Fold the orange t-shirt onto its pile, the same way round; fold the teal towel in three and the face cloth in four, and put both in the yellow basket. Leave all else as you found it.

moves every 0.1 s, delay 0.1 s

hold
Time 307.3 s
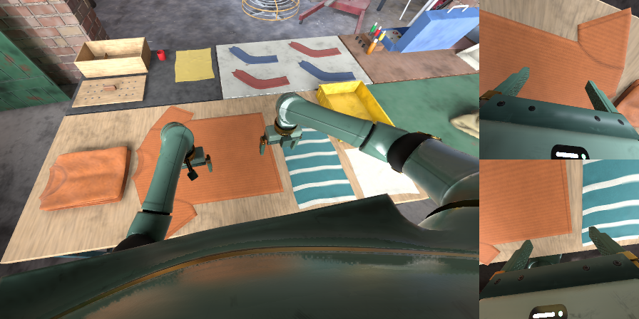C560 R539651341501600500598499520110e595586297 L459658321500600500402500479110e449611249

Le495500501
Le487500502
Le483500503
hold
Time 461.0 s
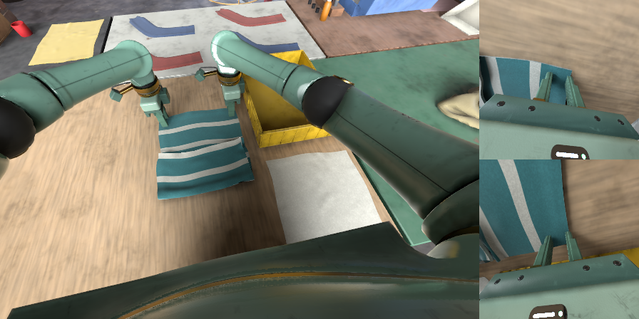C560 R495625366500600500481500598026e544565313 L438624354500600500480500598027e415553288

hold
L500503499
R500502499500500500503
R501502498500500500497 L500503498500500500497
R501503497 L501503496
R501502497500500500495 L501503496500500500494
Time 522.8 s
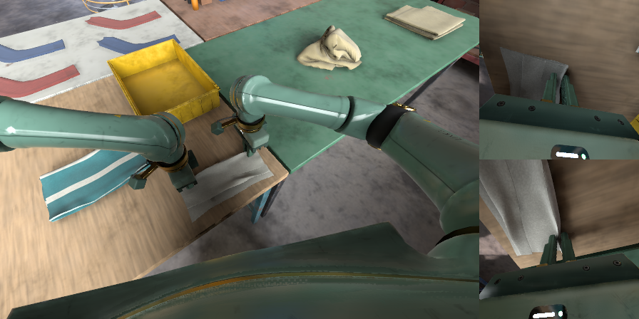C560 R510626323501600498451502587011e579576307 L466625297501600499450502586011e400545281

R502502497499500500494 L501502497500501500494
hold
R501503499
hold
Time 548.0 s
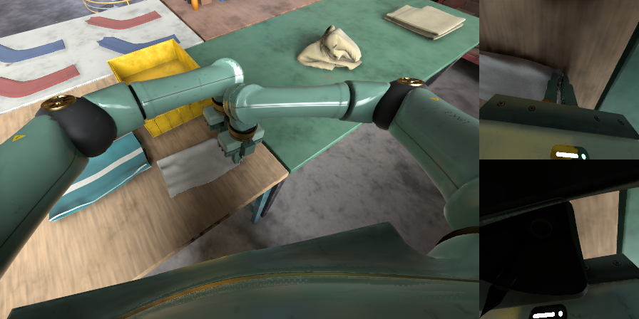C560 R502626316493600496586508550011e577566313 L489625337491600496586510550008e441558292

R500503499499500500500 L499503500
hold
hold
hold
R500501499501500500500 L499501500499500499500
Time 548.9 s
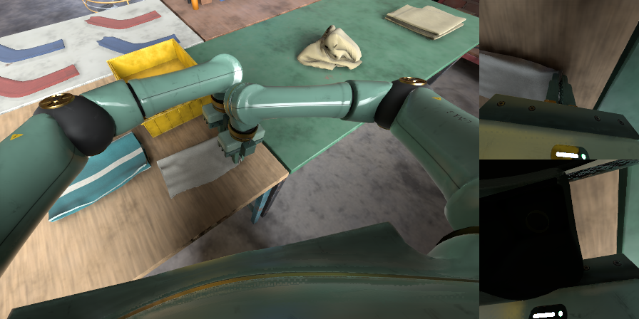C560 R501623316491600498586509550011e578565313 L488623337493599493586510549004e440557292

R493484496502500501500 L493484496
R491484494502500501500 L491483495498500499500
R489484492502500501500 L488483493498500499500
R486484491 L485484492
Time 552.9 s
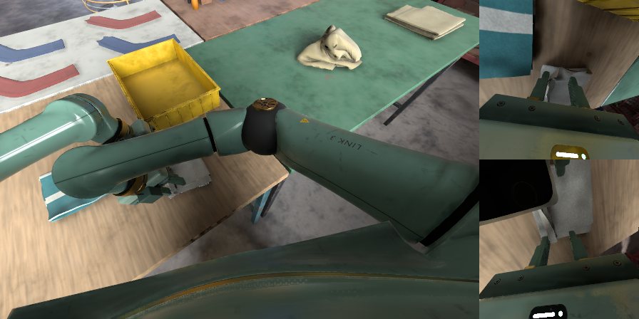C560 R461617292527594523583466544038e516564298 L447617314533594512580465548038e381564254

R508488499495500509500 L494489495495500510500
R513490500495500507500 L488492489496500508505
R517492500495500506500 L484494485497501507500
R518493500495500505500 L483495485497501507500
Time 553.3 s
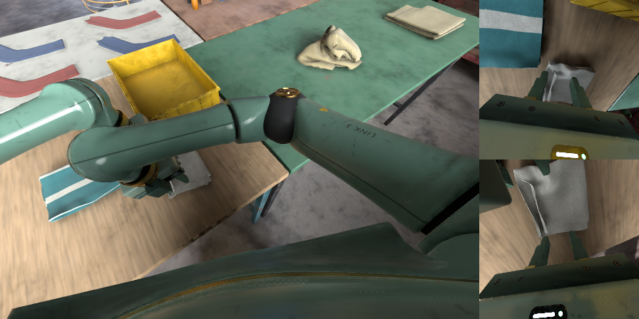C560 R465613292515597516586479547038e525564305 L443613311522597506584478549043e380559256

R519495501495500505500e527507510 L483496484497500507500
R520496501496500505500e527509508 L483497484497500506505
R522498501497500503500e527508508 L482498483499501504500
R523499501497501502500 L481499483500500502503
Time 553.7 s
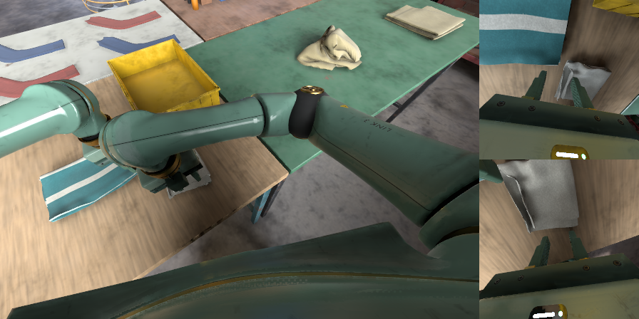C560 R473611292508599511587488548038e536568309 L436612304514599503586486549048e376556252

R523500502497502502500 L481499482500500501500
R524499502497502502500 L481499482500500501503
R526499502498502502500 L481499481
R527499502498502502500e529504504 L479499480500500502500
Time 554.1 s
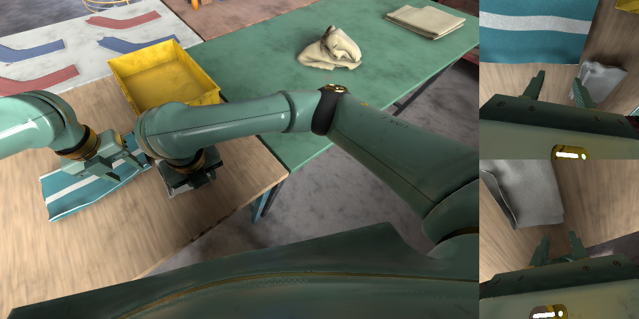C560 R483611293505600507589493546038e548569312 L428612297513599504586487549054e371554242

R527499502498502502500e530506502 L478499480
R528499502497502502500e531505500 L478499479500500501505
R529500502497502502500e533504499 L478499478500500501500
R529500502498501502500e534504498 L477499478500500501503
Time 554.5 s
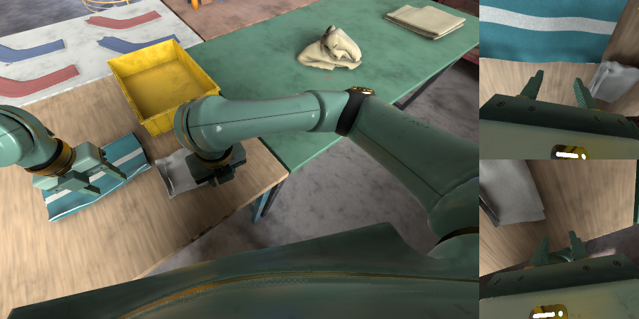C560 R495611294501600503590497544038e562571312 L419612288511599504586488549059e368550230

R530500502498501502500e535504496 L476500478500501501500
R531500502498502501500e536504494 L476500477500501501503
R529500502498502501500 L477499478500500501500
R526500502498501501497 L479499480500500501503
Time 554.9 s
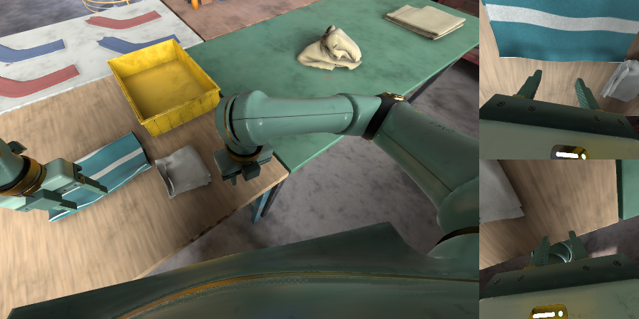C560 R507611295499600500591501542038e577573310 L409612279510599505587489549065e366545216

R520500502498501501500 L484500485500500501500
R514500501 L489500490
R508500501 L495500495
R503500500500500500500
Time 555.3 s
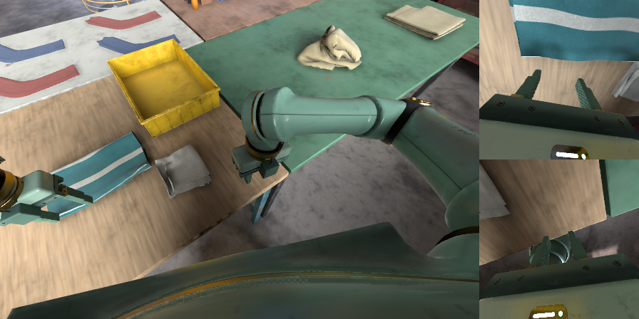C560 R514611296497600499591503541035e584573307 L404612274509599505587490549068e366542210

L500500499
hold
R500499500
L500499500
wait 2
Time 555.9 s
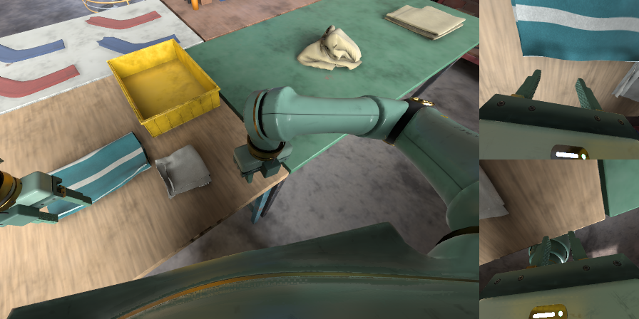C560 R514611296497600499591503541035e584573307 L404612274509600505587490549068e366542209

hold
B501501500
B504503502
B510505505
B515508507
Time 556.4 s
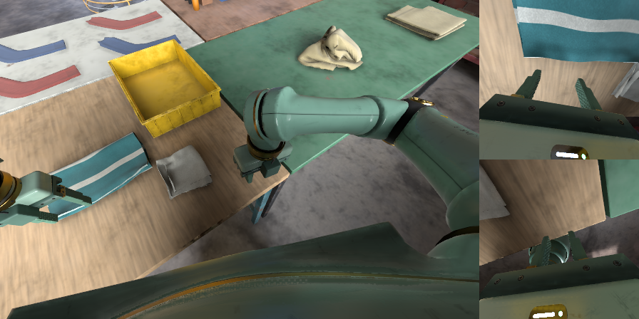C560 R514611296497600499591503541035e584573308 L404612274509600505587490549068e366542210

B520511509
B523513511
B526515513
B527516513
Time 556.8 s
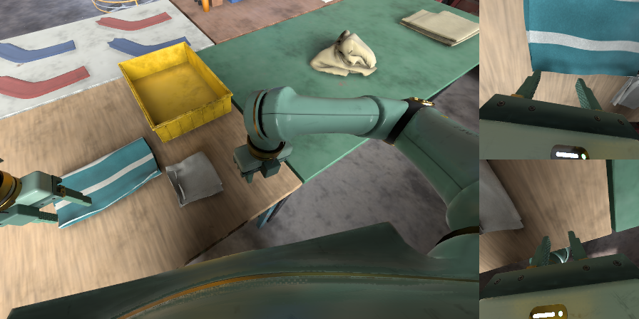C560 R514611296497600499591503541035e584573308 L404612274509600505587490549068e366542210

B527516513
B527515513
B525514512
B521512511
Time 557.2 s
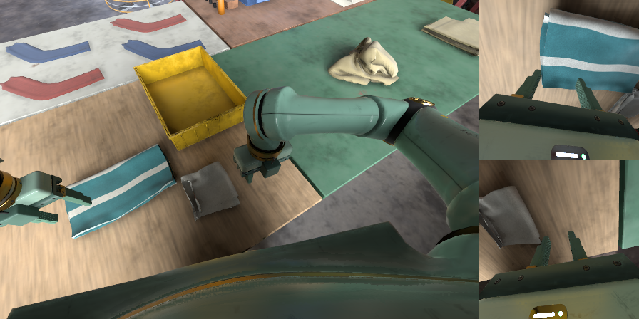C560 R514611296497600499591503541035e585573307 L404612274509600505587490549068e366541209

B517510509
B513507506
B508504503
hold
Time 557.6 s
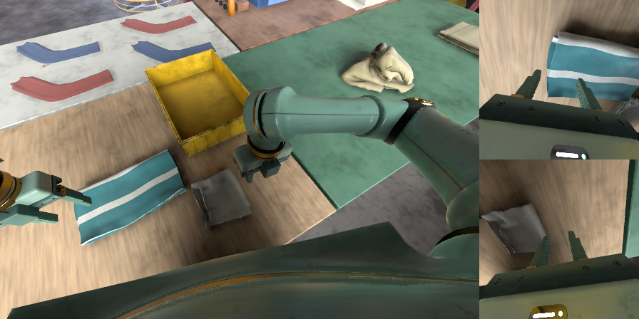C560 R514611296497600499591503541035e585573307 L404612274509600505587490549068e366541209

hold
hold
hold
hold
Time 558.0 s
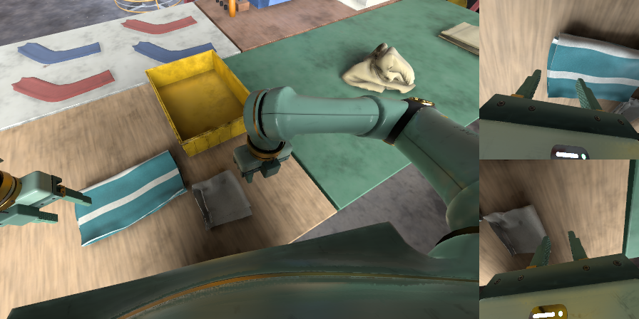C560 R514611296497600499591503541035e584573307 L404612274509600505587490549068e366542209

L501502499
L501504499
L502507500501499499500
L502509500
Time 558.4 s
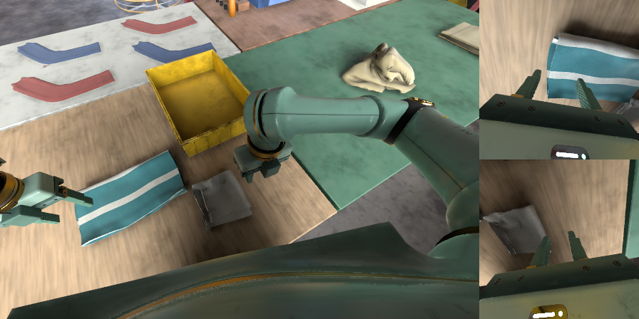C560 R514611296497600499591503541035e584573307 L404613274509599505587490549068e366542210

L502510499501498499500
L502510499501498499500
L502509499501499498500
L502509500
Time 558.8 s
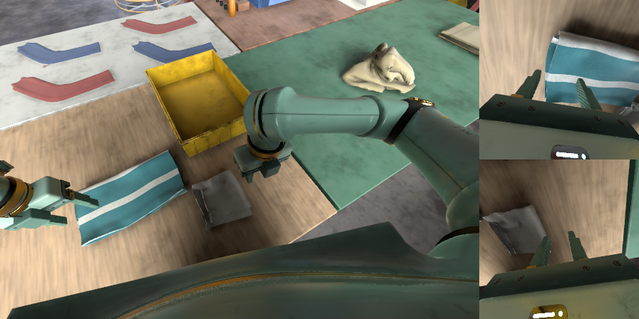C560 R514611296497600499591503541035e584573307 L405618274511599507585487551068e366543210

L501507499501499499500
L501506499
hold
hold
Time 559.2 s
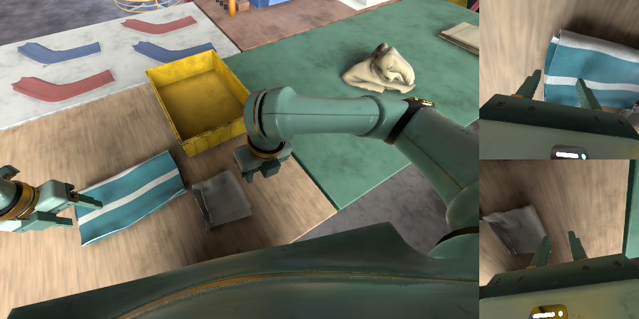C560 R514611296497600499591503541035e584573307 L405620274512599507585486551068e366543210

hold
hold
hold
L499500501
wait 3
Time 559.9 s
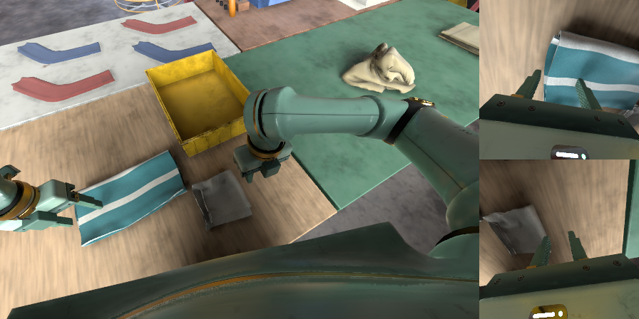C560 R514611296497600499591503541035e584573307 L405620274512599507585486551068e366543210

L501501499
L502505499
L502508499
L501508499
L500507499
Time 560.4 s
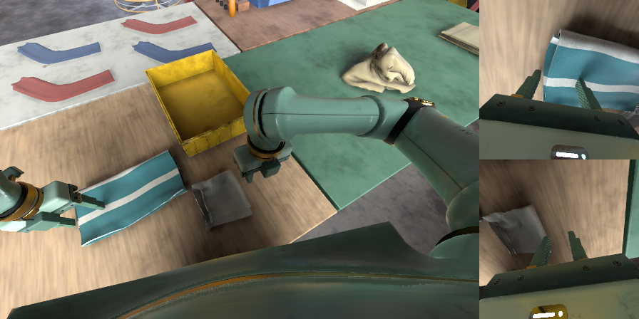C560 R514611296497600499591503541035e584573307 L405623274512599507585486551068e366544211

L501505499
L501504500
hold
hold
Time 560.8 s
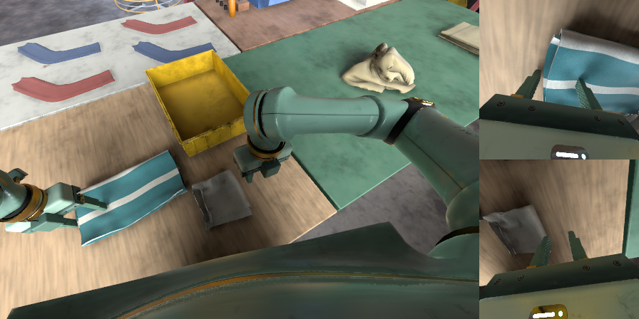C560 R514611296497600499591503541035e584573308 L405624274511599507585487551068e366545212

L500503499
L500502499
hold
L501502500500500499500
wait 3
